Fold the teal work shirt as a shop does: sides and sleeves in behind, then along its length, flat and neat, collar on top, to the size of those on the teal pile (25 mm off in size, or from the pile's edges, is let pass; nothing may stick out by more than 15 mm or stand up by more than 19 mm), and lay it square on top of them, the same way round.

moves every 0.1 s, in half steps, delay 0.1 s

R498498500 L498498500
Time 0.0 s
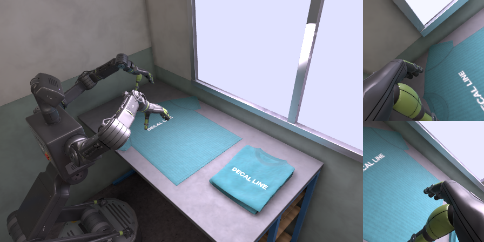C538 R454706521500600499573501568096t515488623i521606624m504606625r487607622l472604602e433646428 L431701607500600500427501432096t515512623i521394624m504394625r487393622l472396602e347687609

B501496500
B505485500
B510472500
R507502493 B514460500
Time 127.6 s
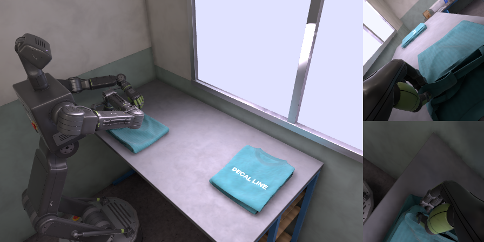C538 R374749580517597482434525571004t516540622i521558624m504558624r487556622l472558609e428692513 L410749614521595478435530570002t516460623i521443625m503443626r488448622l472447609e322696610

R494518505 L494518505
R496512502 L496512502
hold
R498500498 L498500498
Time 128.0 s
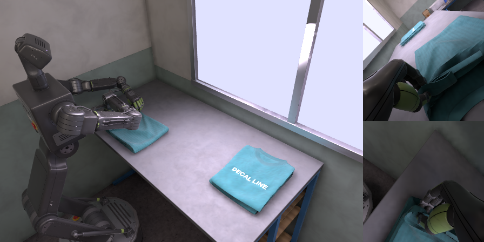C538 R372753582517597482434525571004t516540622i521558624m504558624r487556622l472558609e426694514 L409753616521595478435530570002t516460623i521443625m503443626r488448622l472447609e323697609

hold
R500498496
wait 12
R498498498 L498498498
R498498500t500502500i499499500m500501501r500501500l500501500 L496498500t500495499i500504499m501502499r500499499l500498500
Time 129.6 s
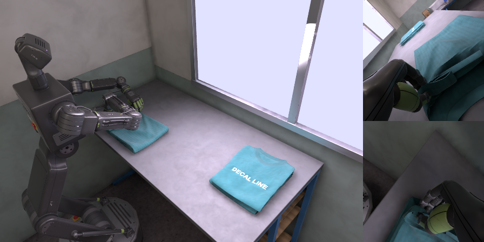C538 R372754582517597482434525571004t516540622i521558624m504558624r487556622l472558609e425694514 L409754616521595478435530570002t516460623i521443625m503443626r488448622l472447609e323697609

R496500500t500496501i500503500m500503501r500505500l500505500 L496498502t499502500i500500499m501498499r500494500l499493500
R496500500t500489502i500508501m500507501r500509500l500507500 L496498502t499508501i500495500m500494499r500489500l499490500
R496500500t500488502i500508501m500507501r500509500l500507500 L496498500t499510501i500492500m500493500r500489500l500490500
R498498500t500490502i500507501m500506501r500508500l501508500 L496498500t499509501m500494500l500492500
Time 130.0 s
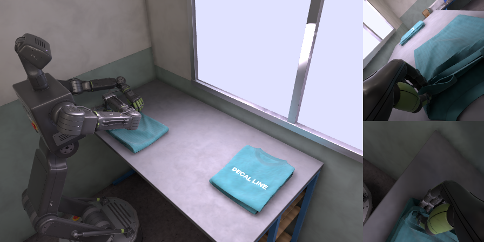C538 R371754582517597482434525571011t515535623i521561625m504562625r487560622l472562609e425694514 L408754617521595478435530570008t516464624i521441625m504440625r488442622l471441609e323697609

R498498500t500494500m500504500r500505500l501507500 L496498500t500507500i500494500m500495500r500494500l501493500
R496498500t500495500i500504500m500504500r500505500l500506500 L496498500t500505500i500496500m500495500r500495500l501494500
R496498500 L496498502t500504500i500496500m500496500r500495500l501495500
R496500500t500496500i500504500m500504500r500504500l500504500 L494498503t500505500i500495500m500495500r500495500l500495500
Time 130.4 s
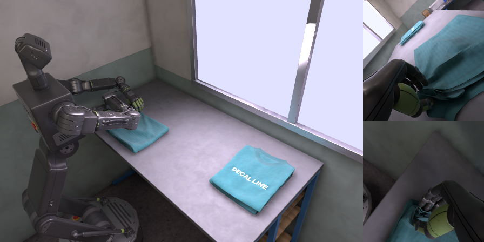C538 R371754583517597482434525571027t515526624i521568626m504568625r487568622l473570609e424694515 L407754617521595478435530570024t515473624i521434625m504434625r488434622l472432609e323697609

R498500502 L496498500r500496500l500496500
R498498500 L496498500
hold
R500498498
